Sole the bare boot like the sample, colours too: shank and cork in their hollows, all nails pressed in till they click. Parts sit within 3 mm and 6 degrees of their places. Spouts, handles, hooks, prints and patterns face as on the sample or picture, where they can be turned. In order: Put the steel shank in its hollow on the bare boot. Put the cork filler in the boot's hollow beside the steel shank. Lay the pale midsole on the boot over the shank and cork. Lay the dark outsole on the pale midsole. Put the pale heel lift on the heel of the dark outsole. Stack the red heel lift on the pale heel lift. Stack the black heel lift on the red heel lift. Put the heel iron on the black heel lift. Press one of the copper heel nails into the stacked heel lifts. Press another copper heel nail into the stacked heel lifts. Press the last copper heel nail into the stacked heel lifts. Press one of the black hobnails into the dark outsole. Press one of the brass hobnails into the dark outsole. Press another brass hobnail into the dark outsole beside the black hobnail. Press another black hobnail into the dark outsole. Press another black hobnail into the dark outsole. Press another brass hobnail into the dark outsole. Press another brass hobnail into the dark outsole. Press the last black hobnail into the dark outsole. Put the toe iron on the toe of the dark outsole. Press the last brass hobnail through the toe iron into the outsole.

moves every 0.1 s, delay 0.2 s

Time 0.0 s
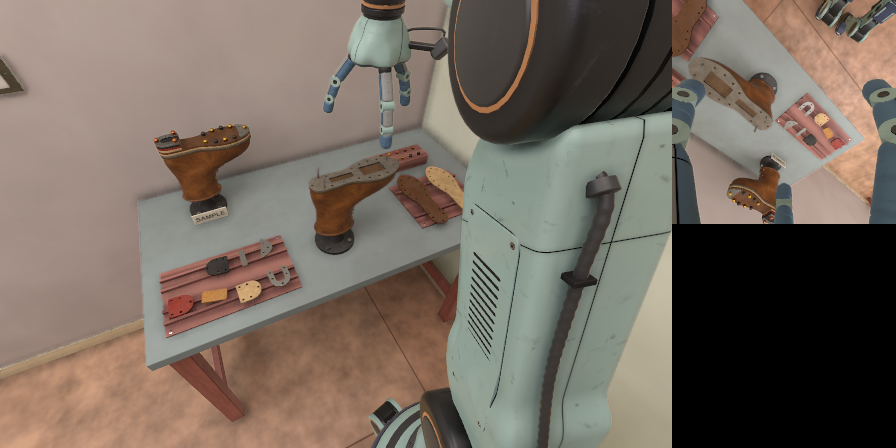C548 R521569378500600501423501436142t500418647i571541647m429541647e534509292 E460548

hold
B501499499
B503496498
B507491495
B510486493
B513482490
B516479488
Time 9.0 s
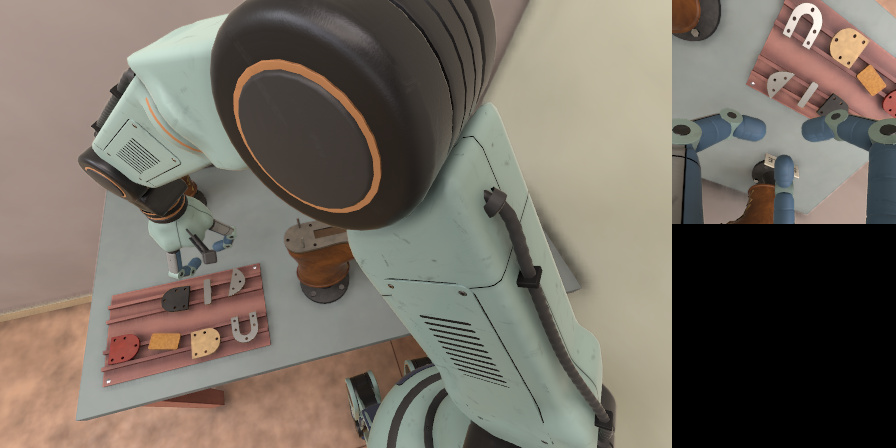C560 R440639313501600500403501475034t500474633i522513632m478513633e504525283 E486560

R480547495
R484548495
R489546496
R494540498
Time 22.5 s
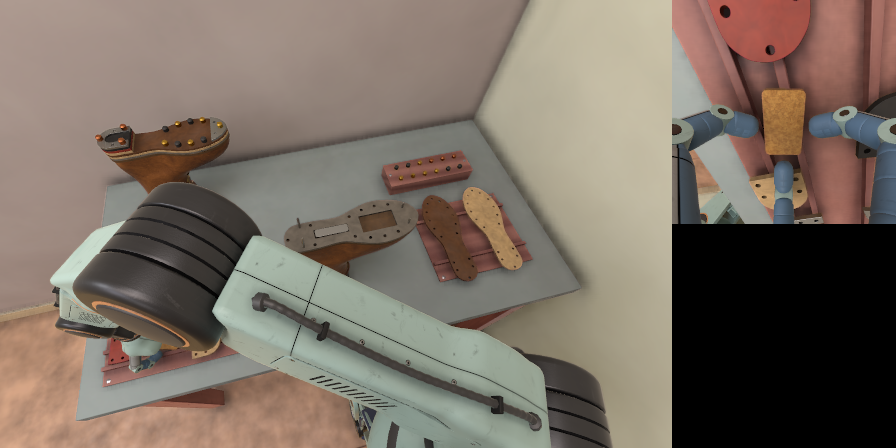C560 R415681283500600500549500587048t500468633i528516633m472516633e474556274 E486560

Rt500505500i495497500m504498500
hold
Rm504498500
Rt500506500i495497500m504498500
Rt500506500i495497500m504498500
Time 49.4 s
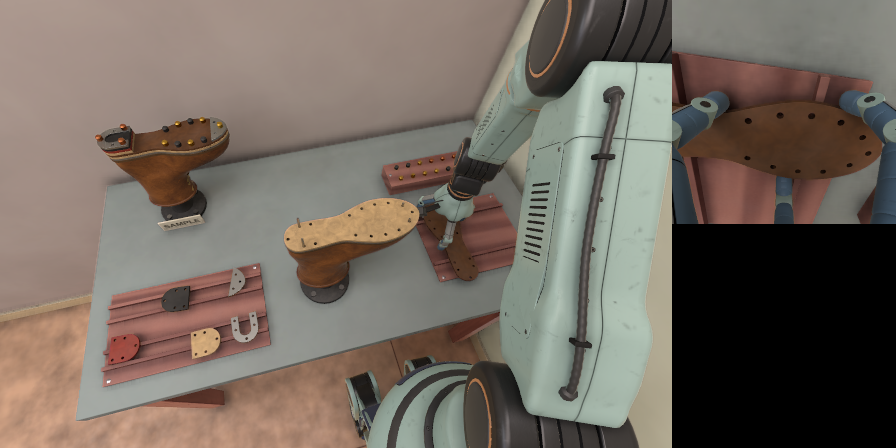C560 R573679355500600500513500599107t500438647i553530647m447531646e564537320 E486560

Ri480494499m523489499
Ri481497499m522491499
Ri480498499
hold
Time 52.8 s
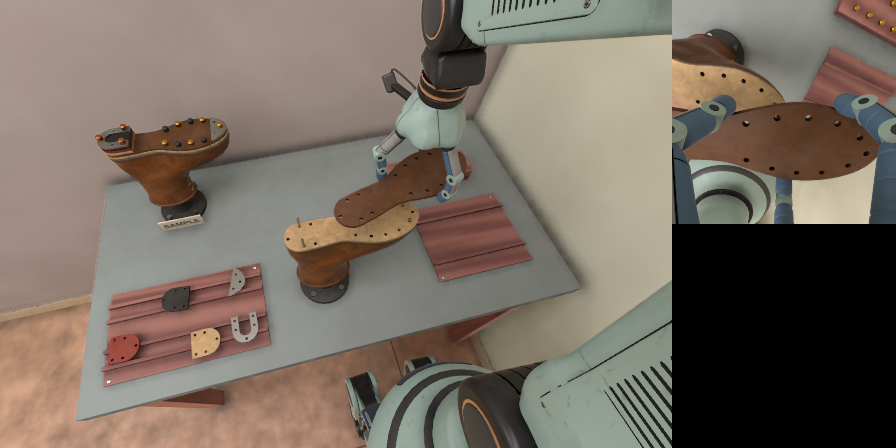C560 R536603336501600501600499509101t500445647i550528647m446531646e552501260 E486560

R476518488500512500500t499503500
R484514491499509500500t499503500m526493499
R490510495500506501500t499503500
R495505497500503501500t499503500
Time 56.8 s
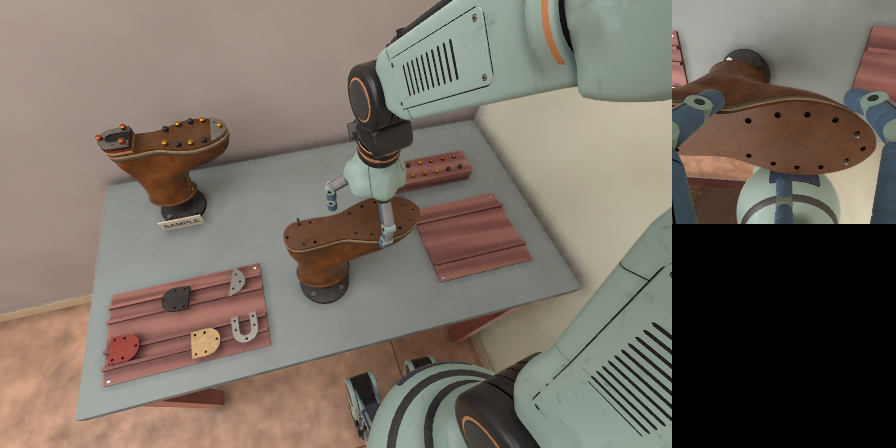C560 R519619329500600500599500483110t500437646i555532647m445532646e549502265 E486560

R469471484500495500500t500504500i489493500m511494500
R463473480499494500500t500503500i489494500m511494500
R460479478499494500500t500505500i490494500m509495500
R457488477499494500500t500507500i496498500m504498500
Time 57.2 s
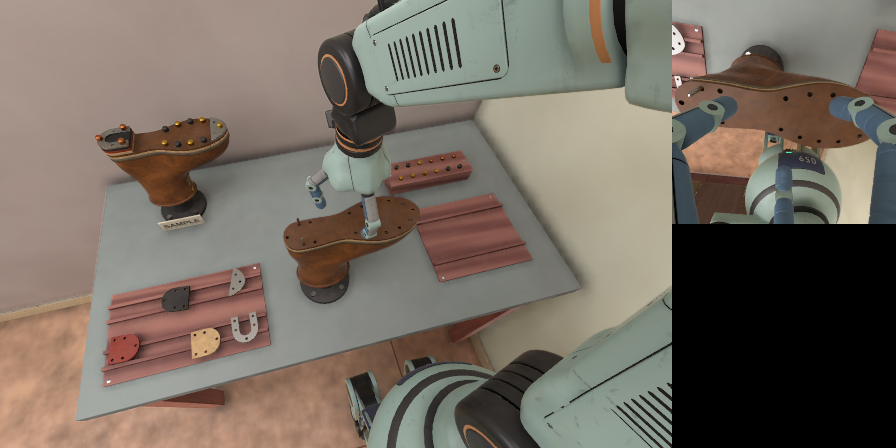C560 R510609324500600501599500488087t500447646i544525646m457525646e551501260 E486560

R456497476499494501500t500512500i496498500m503498500
R456508476499494501500t500503500i496497499m505497499
R456517477500494501500t500503500i498499500m501499500
R459524479500494501500t500503500i496498500m504498500
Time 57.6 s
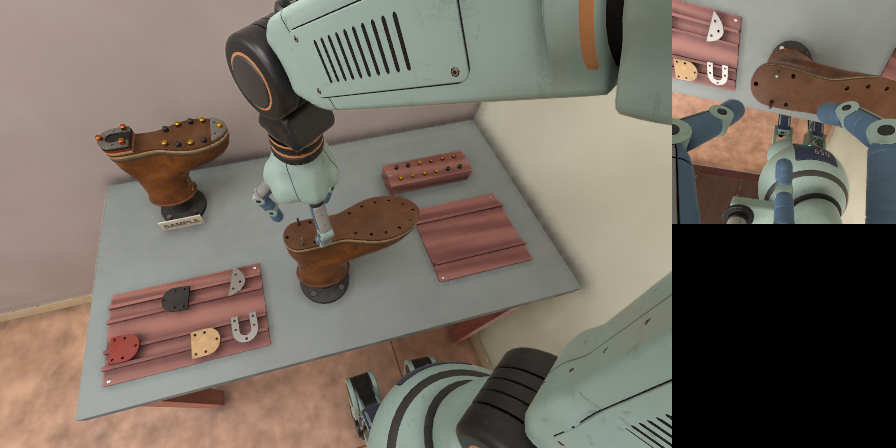C560 R489603312501600500600499498067t500457646i535521646m465520646e547502262 E486560

R462530480499495501500t500509498i491495498m509495498
R465535481499495501500t500502500i498499500m502499500
R466538482500495501500t500500501i503502501m497502501
R468539483500496501500t500498501
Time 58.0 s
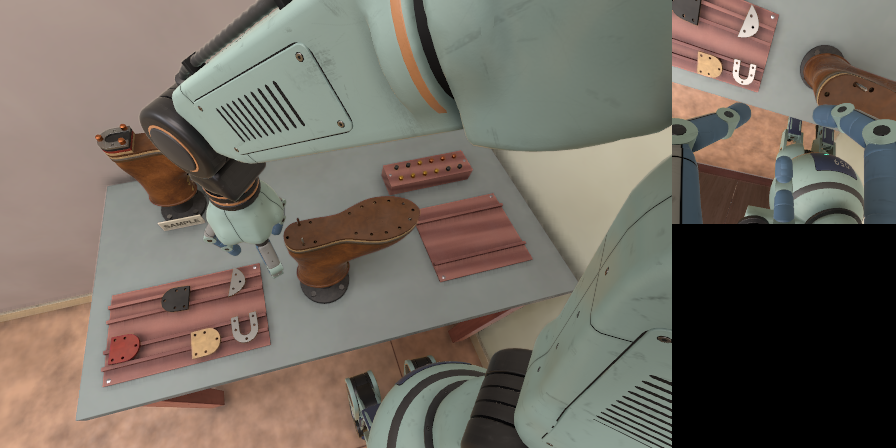C560 R474612304501600500600499506058t500460646i531518646m469518646e538504267 E486560

R469541483500496500500
R469541484500495500500i502501500m498501500
R470541484500495501500
R471542484500496501500
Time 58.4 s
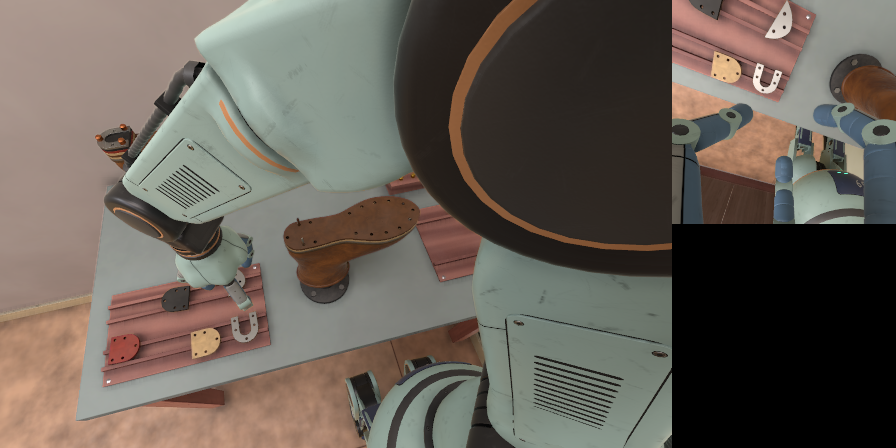C560 R459629296501600501599499512062t500460647i533519647m467519647e522510272 E486560

R471542485500496501500
R472541485500496501500
R473542486500496501500
R476540487500496501500
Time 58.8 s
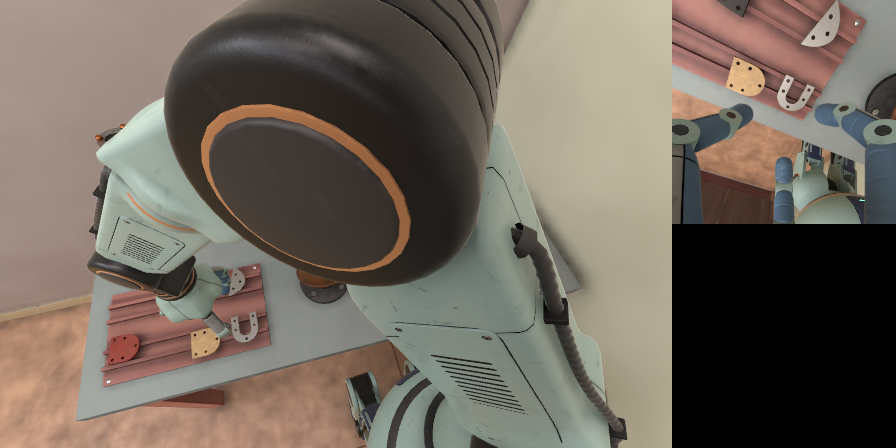C560 R446647289501600501598499519063t500460646i534520647m466520647e504521274 E486560

R481536490500496501500
R487528493500497501500
R494519497
R498509499500499501500
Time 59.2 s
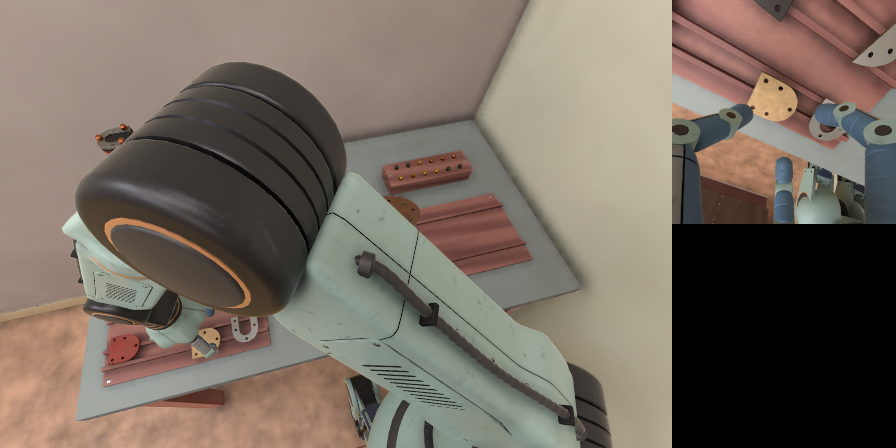C560 R436664284501600500597499525063t500460646i534520647m466520647e490534274 E486560

hold
hold
R500506500
R499512500
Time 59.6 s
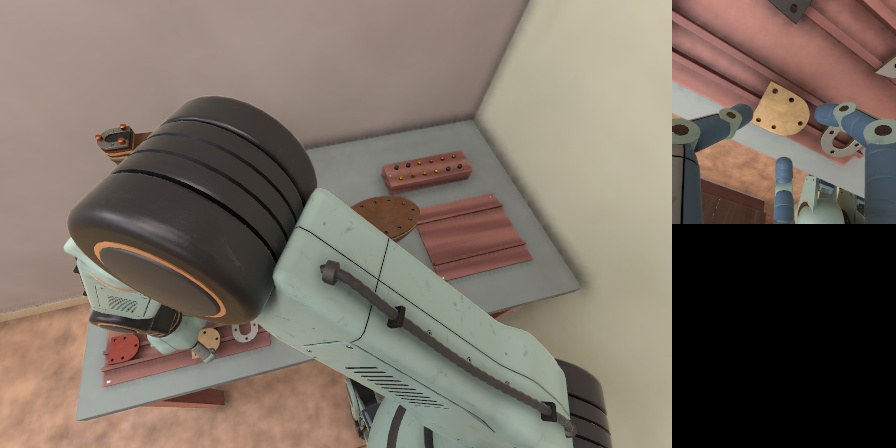C560 R434669283500600500596500527063t500460646i534520647m466520647e486537274 E486560

R499514500
R500512500
R500511500
R499508500
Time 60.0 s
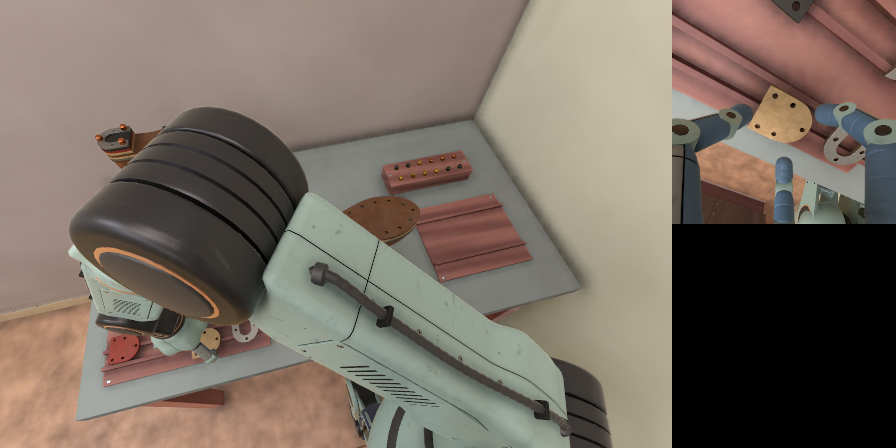C560 R434673283500600500596500527063t500460646i534520647m466520647e485540275 E486560

R500505500
hold
hold
R500500500t500505500i496497500m504497500
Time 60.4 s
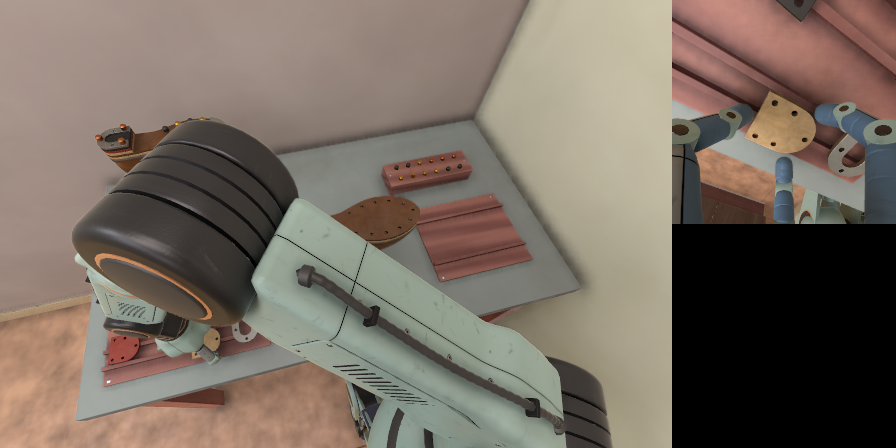C560 R434677283500600500596500527063t500460646i534520647m466520647e483542275 E486560

hold
Rt500505500i496497500m504497500
Rt500505500i495498500m505498500
Rt500505500i495498500m505498500
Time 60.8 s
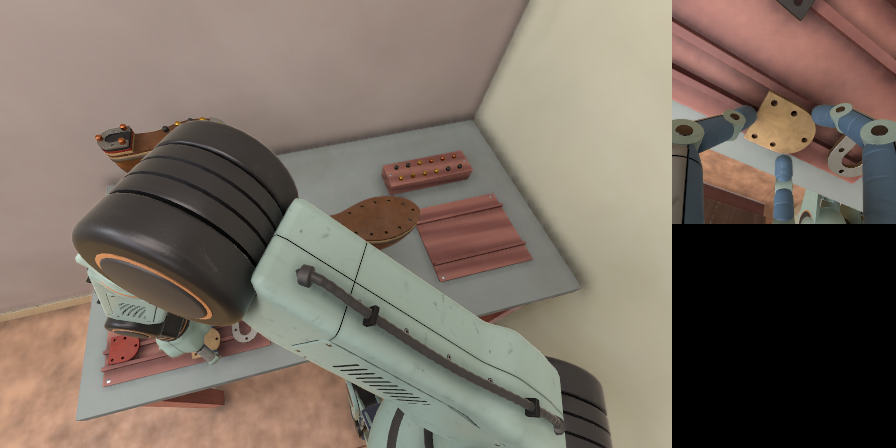C560 R434677283500600500596500527055t500465646i531518647m469518647e483542275 E486560

Rt500505500i495498500m505498500
Rt500502499i497498499m503498499
Rt500506498i491495497m509495497
Rt500508497i489494496m511494496
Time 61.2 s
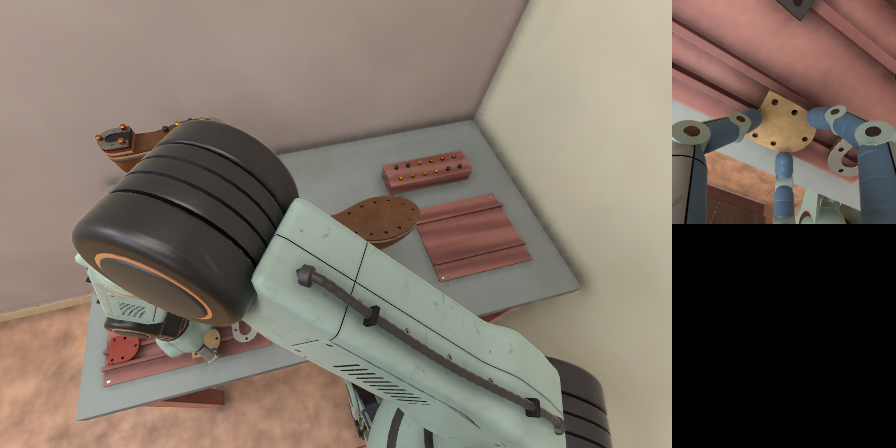C560 R434677283500600500596500527046t500470647i527516647m473516647e483542275 E486560

Rt500508498i488494496m512494496
Ri487493496m513493496
Rt500509497i486493495m514492495
Rt500510497i485492495m515492495
R500500500m515492494
R500496500500499500500
R500491500
R501488500500495500500
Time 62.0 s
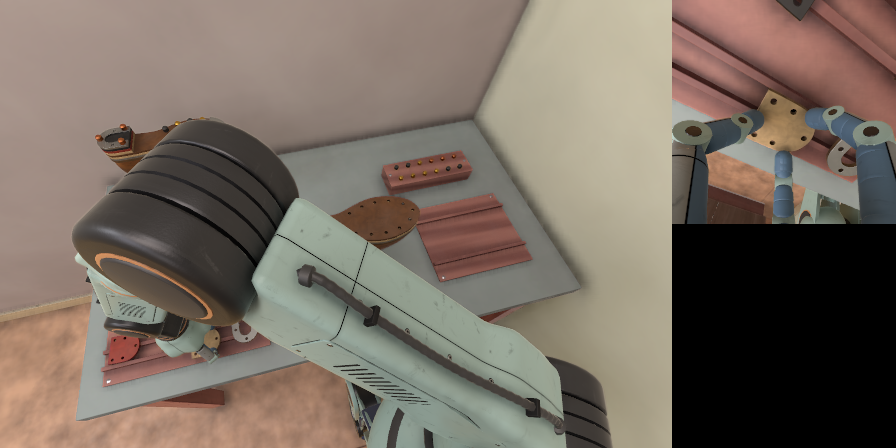C560 R434677283500600500596500527044t500471646i526515647m473515647e483542275 E486560

R502487501499491500500
R504484503499487500500
R507482505500484500500
R508480505500482500500
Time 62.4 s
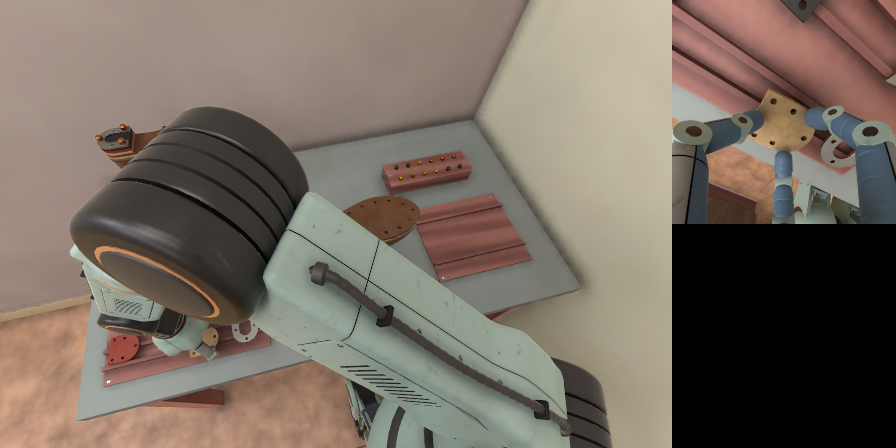C560 R434672283500600500594500534044t500471646i526515647m473515647e485539275 E486560

R509480505500481500500
R510480506500481499500
R510480507500481499500
R510480507500481500500
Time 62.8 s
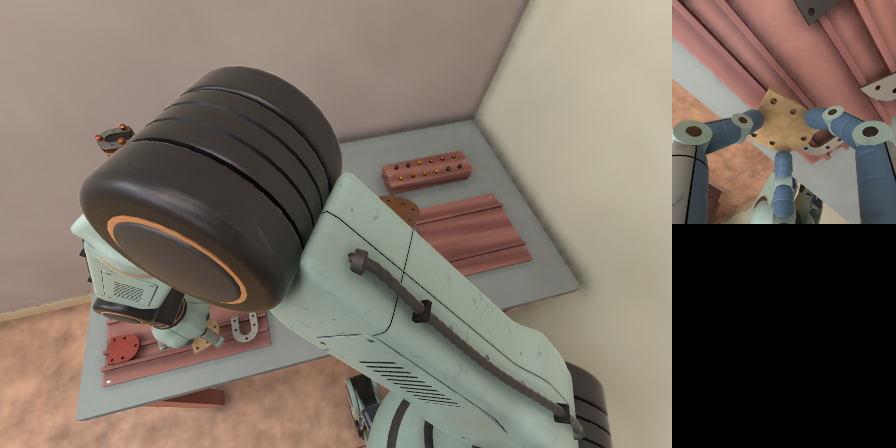C560 R438664285500600500582500558044t500471646i526515647m473515647e491532275 E486560

R511481507500482500500
R511481507500482500500
R511481507500481500500
R511481507500481500500
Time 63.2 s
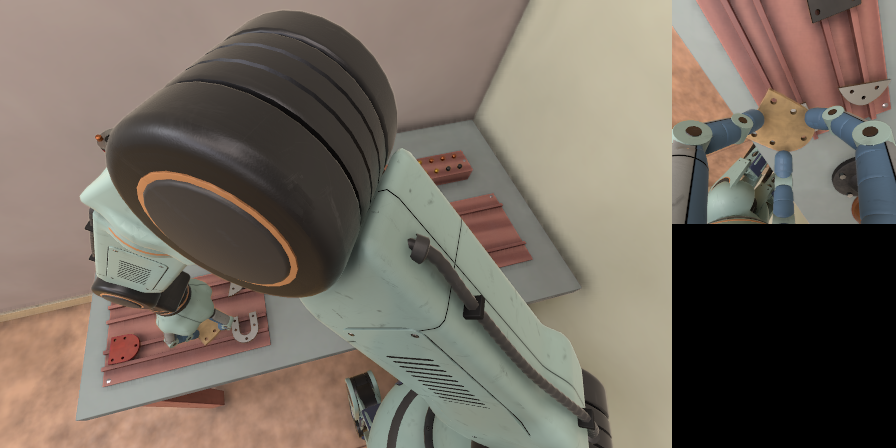C560 R442655288500600500562500578044t500471646i526515647m473515647e498526275 E486560

R512481507500482499500
R512481507500482499500
R511481507500481500500
R511481508499481500500
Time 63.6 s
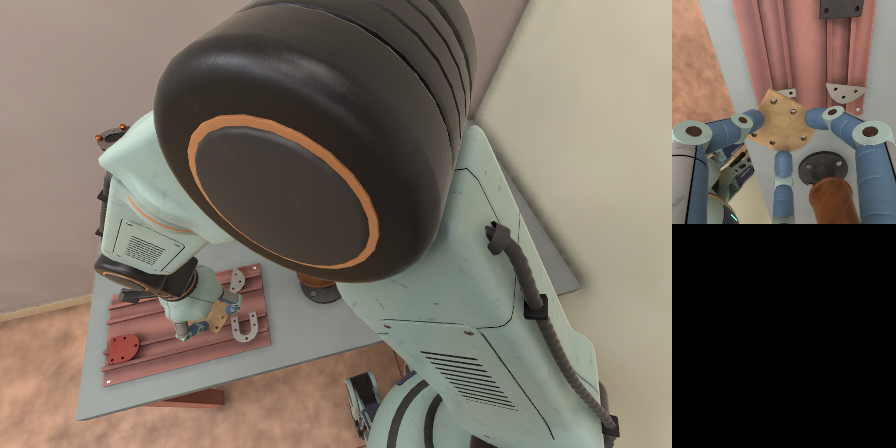C560 R448646291500600500534500594044t500471646i526515647m473515647e507519275 E486560

R512481508500481500500
R512481508500482500500
R512481507500482499500
R512481507500481499500
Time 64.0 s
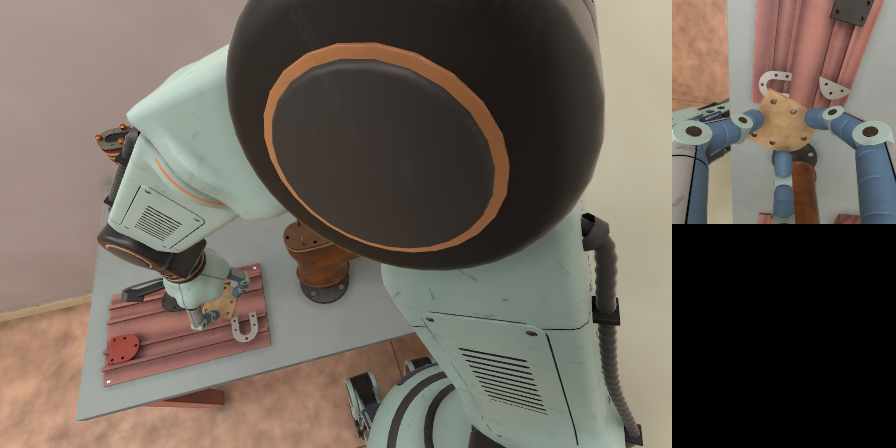C560 R453638294500600500509500600044t500471646i526515647m473515647e513515274 E486560

R512482508500481500500
R512482508500482500500
R512482507500482500500
R512483507500482500500
